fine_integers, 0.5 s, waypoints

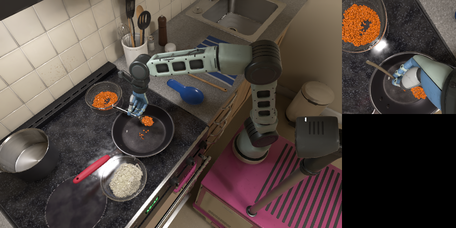R 731 320 79, -9 82 -56, 11 -55 -83, 0, tips 13 32 104, 19 42 105, 4 44 105, -10 44 101, -23 41 92. Camera 256 647 857, 35 -45 -82, -79 -61 0
73120,31974,7928,-21607,-1764,346,0,1313,3229,10423,1898,4248,10540,401,4404,10452,-1023,4397,10144,-2272,4059,9200

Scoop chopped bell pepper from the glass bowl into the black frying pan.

72921,32173,7938,-25049,-1869,-1552,0,1506,4536,9923,1730,3427,10202,402,4191,10347,-966,4045,9977,-2266,4139,9200
